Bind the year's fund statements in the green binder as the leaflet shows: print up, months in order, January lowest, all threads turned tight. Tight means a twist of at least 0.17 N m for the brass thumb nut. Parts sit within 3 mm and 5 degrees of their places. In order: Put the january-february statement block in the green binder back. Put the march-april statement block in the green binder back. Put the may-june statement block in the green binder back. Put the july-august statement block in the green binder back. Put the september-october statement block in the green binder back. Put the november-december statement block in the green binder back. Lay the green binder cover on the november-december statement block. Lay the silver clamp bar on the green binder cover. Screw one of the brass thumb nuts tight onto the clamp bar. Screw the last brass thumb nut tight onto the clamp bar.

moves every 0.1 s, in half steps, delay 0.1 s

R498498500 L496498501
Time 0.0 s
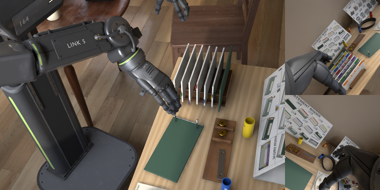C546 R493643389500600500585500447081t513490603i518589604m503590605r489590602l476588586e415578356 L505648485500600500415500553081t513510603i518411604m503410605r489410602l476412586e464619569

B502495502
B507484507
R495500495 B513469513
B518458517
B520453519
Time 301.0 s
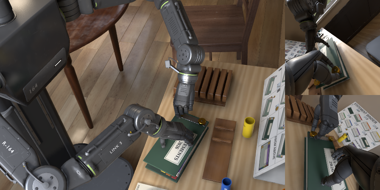C546 R501710403501600500597499523065t513500604i518578605m504578605r489578602l477579590e421668347 L508709431500600500537500593009t514476604i513446605m506462553r491464547l482465542e493633513

L500500500500534500500
Rm499507501 L500500500500524500500
Rt502504501
hold
hold
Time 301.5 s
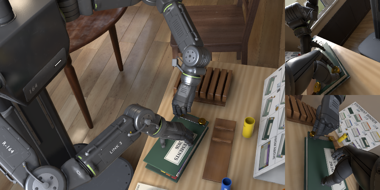C546 R501710403501600500597499523065t513500604i518578605m503578605r489578602l477579590e421668347 L508709431500600500555500583009t514476604i513446605m506462553r491464547l482465542e494635510

hold
L502500500502514502500
L502500498502526502500
L502500498502534502500e509500473
L500500498500536500500
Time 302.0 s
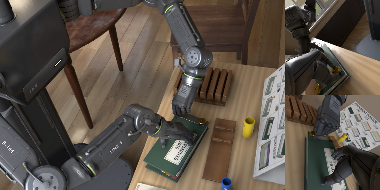C546 R501710403501600500597499523065t512501605i518578605m503578605r489578602l477579590e421668347 L508709431500600500562500578009t514476604i513446605m506462553r491464547l482465542e495636508

L500500500500536500500
L500500500500536500500
Rm500507501 L500500500502536500500
L500500500502536500500
L500500500500536500500
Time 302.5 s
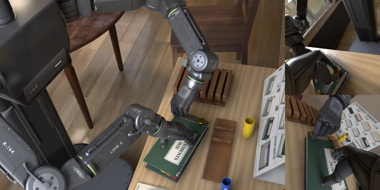C546 R501710403501600500597499523065t512501605i518578605m503578605r489578602l477579590e421668347 L507709431500600500580500560009t514476604i513446605m506462553r491464547l482465542e496637503

L500500500500534500500
L500500500500534500500e508498467
L502500500500536500500
Rt503503500 L500500500500536500500e509490461
L500500500502536500500
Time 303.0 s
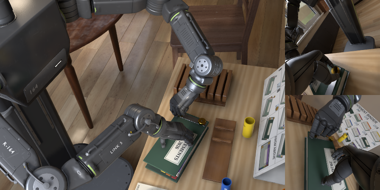C546 R501710403501600500597499523065t513501605i518578605m503578605r489578602l477579590e421668347 L507709431500600500592500539009t514476604i513446605m506462553r491464547l482465542e497637497

Rm500507502 L500500500502536500500e507476459
L500500500500534500500t499468485i506532483
L502500500500524500500
L502500500500514500500
hold
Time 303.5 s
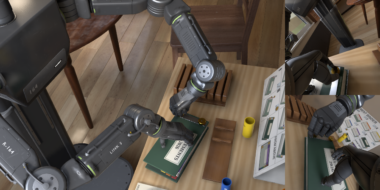C546 R501710403501600500597499523065t513501604i518578605m504579605r489578602l477579590e421668347 L507709431500600500598500518010t513476604i513446605m506462553r491464547l482465542e499634490

hold
hold
Rt502503501 Lt507471487
Rm499506501 L502502504t513478490i506531482
Lt508491496i505524486
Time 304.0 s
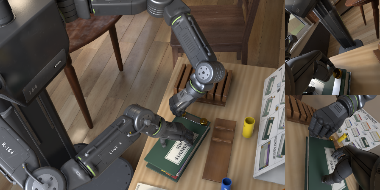C546 R501710402501600500597499523063t515505605i518578605m503582606r489578602l477579590e421668347 L506709430500600500599500516000t508453595i515456602m506462553r491464547l482465542e499634489

Rt500497500m500501500
Rt499496500
Rm500500501 Lt507492496i504520488l500500501
Rt499495500m501499501 L508500503t505504502i501508496m500502503r500500501
Rt499495499m501499501 L509500505t502522507i499490502m500503505r500501503l501501504e500490500
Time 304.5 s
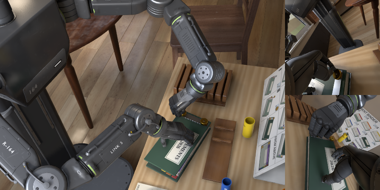C546 R501710403500600500597500523063t514504605i518578605m503582605r489578602l477579590e422668348 L506709431500600500599500516000t508454596i515457602m506462553r491464547l481465543e499634489

Rt498494499m501498501 Lt501530507i499480503m500501508r500501505l501502504
Rm501498501 Lt501530507i499481503l500501503
Rm501498501 Lt503534507
Rt497494500m501497501 Lt505537507i499497501m500500502r500500502l500500501
R496528499m501496501 L509506505t508540507i499500500l500500501
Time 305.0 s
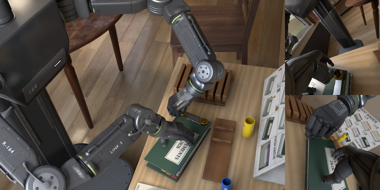C546 R501710403501600500597499523064t514504604i518578605m503582605r489578602l477579590e422668348 L506708430500600500599500516000t507462598i513436606m506463561r491465552l481467547e499633489

R496530499m501495501 Lt509544505i500501499r500500502l501500501
Rt497492499m501494501 Lt511546504l501500501
Rt496492499m502493501 Lt512547502l500500501
Rt496491499m502492501 Lt513548501r500501501l500500501
Rt495489499 Lt515547499l500500501
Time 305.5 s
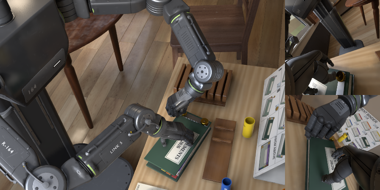C546 R501710403500600500597500523062t515506605i518578605m503582605r489578602l477579590e422668348 L505707430500600500599500516006t509469601i513437605m506464562r491465555l482467549e499633489

Rm501491501 Lt512547499
Rt494488498 L518512512t511547499e500498500
Rt493487497m500491500 L518512512t510547498e500492498
Rt493486497 L518510512502488498500t509546499e501494506
Rt493486497m500491500 L518510512502464498500t509545499
Rt493486498m500491501 L516512512502440500500t509543499
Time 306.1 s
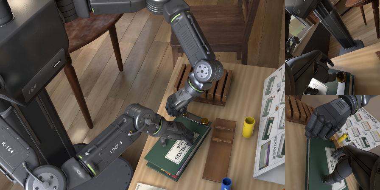C546 R501710403501600501597499523063t514504604i518578605m504580605r489578602l477579590e422668348 L505707430500600500599500517008t507471603i513437605m506464562r491466555l482467550e499631489

L505508507500424502500t505505499
Rt493491498 L498498500500418500500t498481502
Rt501503500i499501500m501495502 L496496499500416500500t497477501
Rt503506501 L500498498498416500500t498484500
Rt504508502 L500500500498416500500e484482563
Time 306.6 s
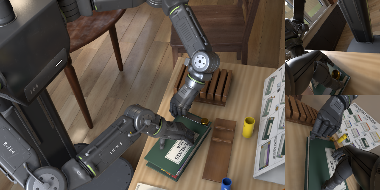C546 R501711403503600501597497523075t508491602i518579605m503578604r489578602l477579590e421668347 L508709432501600501579499561030t514493605i513437605m506464562r491466555l482467550e497631501

R494528497t504509502i500499501 L500500500498416500500
Rt505510502i500498501m500492503 L500500500498416500500
Rt505511502 L500500500498416500500t500499500e487478542
R496530497t506512502 L500500502500416500500e487482538
Rt506513502 L500500500500416500500e489482528
